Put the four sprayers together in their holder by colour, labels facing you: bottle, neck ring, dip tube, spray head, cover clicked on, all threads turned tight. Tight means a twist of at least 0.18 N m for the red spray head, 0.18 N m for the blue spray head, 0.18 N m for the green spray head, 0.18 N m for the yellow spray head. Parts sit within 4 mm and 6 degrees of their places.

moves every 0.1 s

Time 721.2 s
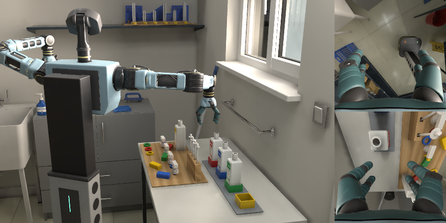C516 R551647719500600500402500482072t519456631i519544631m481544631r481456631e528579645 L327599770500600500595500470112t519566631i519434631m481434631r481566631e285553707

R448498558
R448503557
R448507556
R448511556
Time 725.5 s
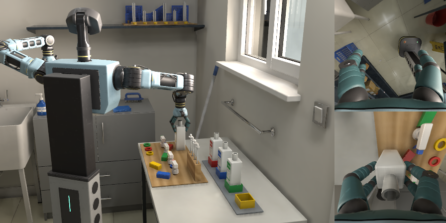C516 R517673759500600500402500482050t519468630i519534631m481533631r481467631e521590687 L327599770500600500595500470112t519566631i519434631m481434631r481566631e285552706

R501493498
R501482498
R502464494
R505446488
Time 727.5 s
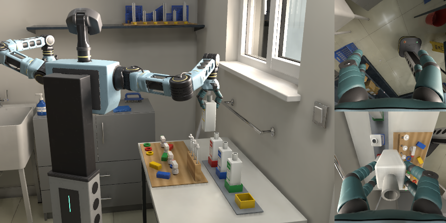C516 R552615675500600501402500481050t519468630i519534631m481533631r481467631e514579614 L327599770500600500595500470112t519566631i519434631m481434631r481566631e285553707

R533489422e468467468
R533491423e472477475
R533497423e479490482
R533503423
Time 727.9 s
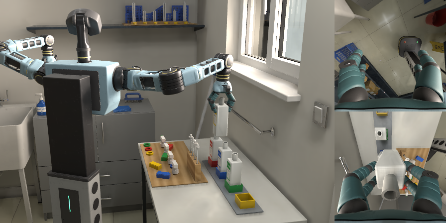C516 R563612649500600501402500481050t519468630i519534631m481533631r481467631e504571604 L327599770500600500595500470112t519566631i519434631m481434631r481566631e285554707

R533511423
R532518425
R530527428
R528537432e503510501
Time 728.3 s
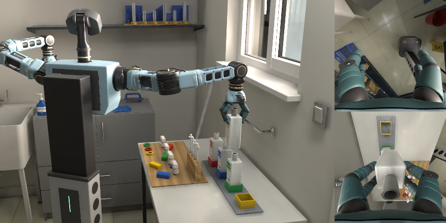C516 R574619624499600501402499481050t519468630i519534631m481533631r481467631e501571602 L327599770500600500595500470112t519566631i519434631m481434631r481566631e285553707

R525548438e508516504
R522557446e512520507
R519566456e513524510 Le500499499
R515572465e514528513
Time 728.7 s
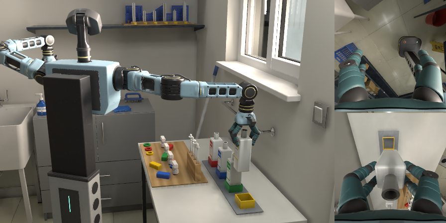C516 R581639606499600501402499481050t519468630i519534631m481533631r481467631e504577604 L327599770500600500595500470112t519566631i519434631m481434631r481566631e285553707

R511572474
R507566482
R505550488
R503531494
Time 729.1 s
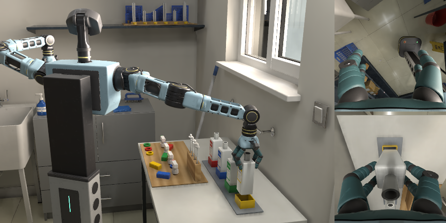C516 R584660600499600500402499481050t519468630i519534631m481533631r481467631e510586610 L327599770500600500595500470112t519566631i519434631m481434631r481566631e285553707

R501514497
hold
R499501499
hold
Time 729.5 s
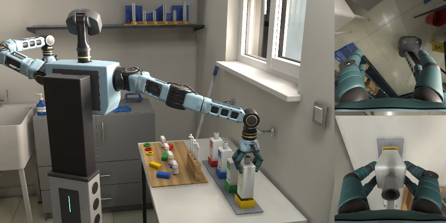C516 R584662600500600500402500481050t519468630i519534631m481533631r481467631e511588611 L327599770500600500595500470112t519566631i519434631m481434631r481566631e285553707

hold
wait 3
R498499501
hold
hold
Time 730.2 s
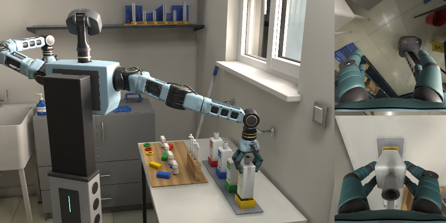C516 R584662600500600500402500481050t519468630i519534631m481533631r481467631e510588611 L327599770500600500595500470112t519566631i519434631m481434631r481566631e285553707

hold
R499503500
R498508500500499500500
R499513500
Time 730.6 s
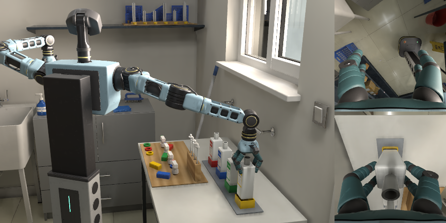C516 R584663600500600500402500481050t519468630i519534631m481533631r481467631e511588611 L327599770500600500595500470112t519566631i519434631m481434631r481566631e285553707

R499517500
R499519500
R499519501
R500516500
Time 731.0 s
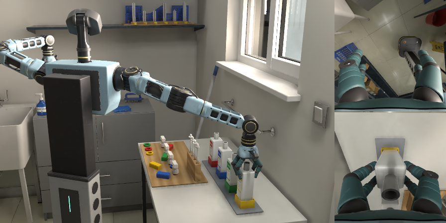C516 R583670600500600500402500480050t519468630i519534631m481533631r481467631e512592613 L327599770500600500595500470112t519566631i519434631m481434631r481566631e285553707

R500511500t500514497i500476494m500477494r500522495
R499506500t500505499i500492499m500492499r500508499
Rt500499500i500501500m500501500r500499500
Rt500497500i500503500m500503500r500497500
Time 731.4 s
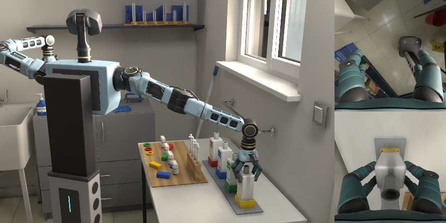C516 R584673600500600500402500480052t519467630i519535631m481534631r481466631e513593615 L327599770500600500595500470112t519566631i519434631m481434631r481566631e285553707

Rt500495500i500505500m500505500r500495500
Rt500494500i500506500m500506500r500494500
Rt500495501i500504500m500504500
Ri500502500r500497500
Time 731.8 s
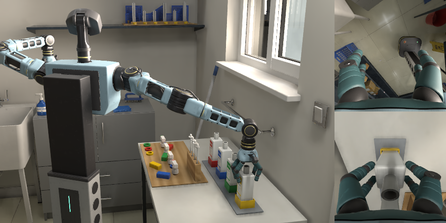C516 R583673600500600500402500480063t519461630i519540631m481540631r481461631e512593615 L327599770500600500595500470112t519566631i519434631m481434631r481566631e285553707

Rr500499500
hold
Rt500501500
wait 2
R499489501
R499476502
R496457507e487478479
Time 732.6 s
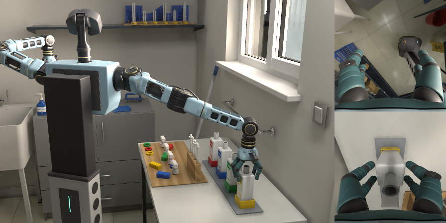C516 R583670600500600500402500480064t519460631i519540631m481540631r481460631e512591613 L327599770500600500595500470112t519566631i519434631m481434631r481566631e285553707

R492443514t500505500i500494500m500495500r500505500e483471475
R485436526i500490500e478468472
R479437537t500505500i500495500m500495500r500505500e475470474
R472446548t500505500i500495500m500495500r500505500e476476477
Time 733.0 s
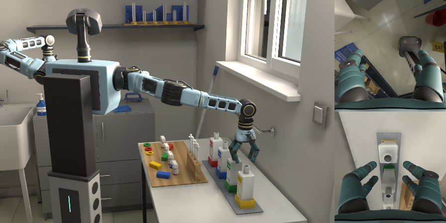C516 R580651607500600499402500480053t519465631i519534631m481536631r481464631e505581604 L327599770500600500595500470112t519566631i519434631m481434631r481566631e285553707

R468456556t500505500i500496500m500495500r500505500e480482484
R464468562m500495500r500505500e484488488
R461477565t500503499i500494499m500495499r500505499e488491492
R458486566t500510498i500485497m500485497r500515497e494494496
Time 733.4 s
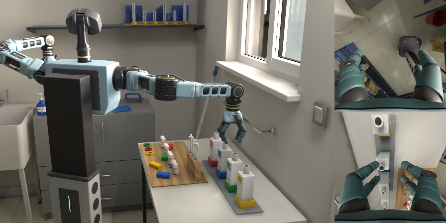C516 R569638628501600499402501480044t519469631i519530631m481531631r481469631e498576599 L327599770500600500595500470112t519566631i519434631m481434631r481566631e285553707

R456492566t500501500i500501500m500499500r500501500e498497499
R455497566i500503501e503500502
R454500566i500507501
R453503565
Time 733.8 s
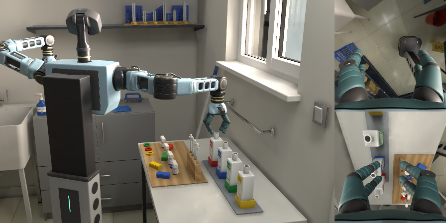C516 R555636650501600499402501480041t519471631i519528631m481528631r481471631e498575599 L327599770500600500595500470112t519566631i519434631m481434631r481566631e285553707

R452507564t500499500e517500513
R451509563e521503516
R451511562e526505522
R450513561e530505527
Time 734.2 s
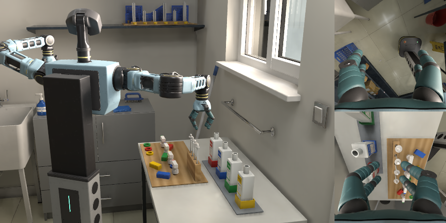C516 R539639672501600499402501480043t519470631i519530631m481529631r481470631e505575604 L327599770500600500595500470112t519566631i519434631m481434631r481566631e285553707

R449516559e533504534
R448518558e535505541
R448520557
R448523556
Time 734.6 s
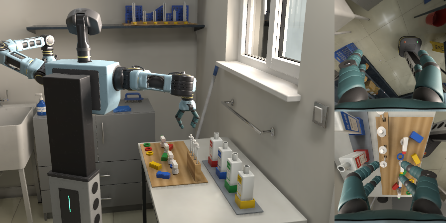C516 R522645692501600499402500480044t519470631i519530631m481529631r481470631e516577617 L327599770500600500595500470112t519566631i519434631m481434631r481566631e285553707

R447525554
R447529552
R447532550
R448536548
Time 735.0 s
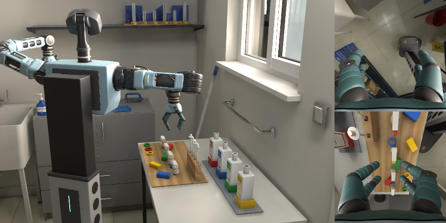C516 R505654710500600499402500480044t519470631i519530631m481530631r481470631e527580640 L327599770500600500595500470112t519566631i519434631m481434631r481566631e285553707

R448539546
R450543544e498521576
R451547541e490522575
R454550539e482527570
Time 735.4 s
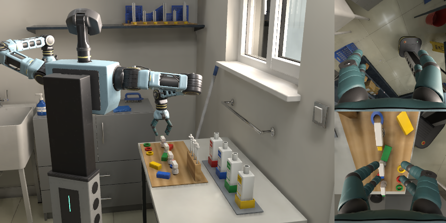C516 R488669726500600499402500480044t519470631i519530631m481530631r481470631e528587666 L327599770500600500595500470112t519566631i519434631m481434631r481566631e285553707

R456552536e476530563
R462550530e474530552
R469544524
R480531515
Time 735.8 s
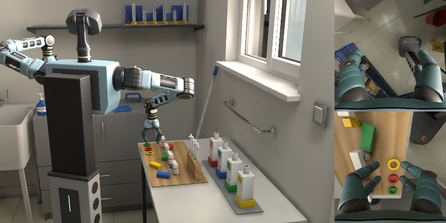C516 R475686737500600499402500480044t519470631i519530631m481530631r481470631e520597685 L327599770500600500595500470112t519566631i519434631m481434631r481566631e285553706

R489517508
R496507503
hold
hold
